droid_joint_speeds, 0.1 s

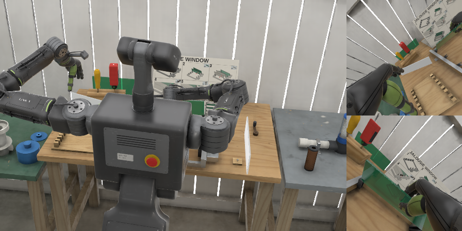R joints 88 13 -108 85 25 -61 90, 622 19 133, 38 -2 -92, 91 17 37, 0, tips 15 39 124, 22 55 125, 4 54 125, -13 52 122, -28 52 109. L joints 109 87 -87 117 82 -77 30, 424 391 300, -1 0 -100, -100 1 1, 96, tips 15 12 123, 21 -106 124, 4 -106 125, -13 -107 122, -28 -104 102. Torso joints 446. Base. Camera -1086 -275 1134, 84 14 -52, 18 -98 3

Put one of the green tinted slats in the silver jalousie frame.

[-0.03, 0.05, 0.01, 0.01, -0.06, 0.09, 0.03, 1.00, 0.000, 0.000, 0.000, 0.000, 0.000, 0.000, 0.000, 0.000, 0.000, 0.000, 0.000, 0.000, 0.000, 0.000, 0.000, 0.00, 0.00, 0.00, 0.00, 0.00, 0.00, 0.00, 0.00, 0.000, 0.000, 0.000, 0.000, 0.000, 0.000, 0.000, 0.000, 0.000, 0.000, 0.000, 0.000, 0.000, 0.000, 0.000, 0.000, 0.000, 0.000, 0.00]
